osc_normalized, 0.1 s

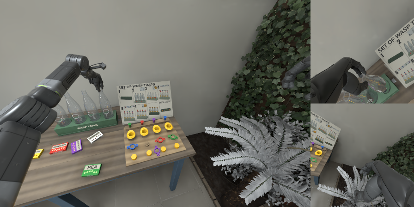R 378 -441 481, 0 0 -100, 100 -8 0, 52, tips 15 13 124, 24 80 125, 7 80 125, -10 40 66, -21 39 59. L 711 361 301, -1 0 -100, -99 -15 1, 18, tips 16 -29 124, 24 -62 125, 6 -62 125, -10 -43 56, -22 -41 51. Base. Head 0 36. Camera 83 -1 645, 81 0 -59, 0 -100 0

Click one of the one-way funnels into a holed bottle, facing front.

[0.000, 0.000, 0.000, 0.000, 0.000, 0.000, -0.08, 0.000, 0.000, 0.000, 0.000, 0.000, 0.000, 0.000, 0.000, 0.000, 0.000, 0.000, 0.000, 0.000, 0.000, 0.000, 0.000, 0.000, 0.000, 0.000, 0.000, 0.000, 0.94, -0.005, 0.026, 0.012, 0.004, -0.008, 0.003, -0.005, -0.013, 0.002, 0.000, 0.000, 0.000, 0.000, 0.000, 0.000, 0.000, 0.000, 0.000, 0.000, 0.000]
